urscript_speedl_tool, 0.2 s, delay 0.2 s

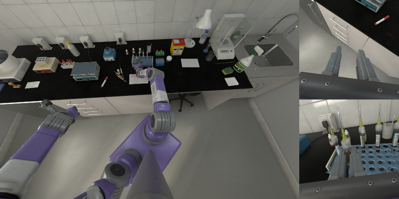R -134 805 824, -20 14 97, 98 0 21, 11. L -442 538 170, -44 74 50, 83 13 55, 34. Camera 900, 0 91 41, 100 0 0

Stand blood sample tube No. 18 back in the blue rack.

speedl(in_tool([-0.004, 0.001, 0.002, 0.00, 0.00, 0.00]), a=5) # right
rq_move(158) # right
speedl(in_tool([0.000, 0.000, 0.000, 0.00, 0.00, 0.00]), a=5) # left
rq_move(163) # left
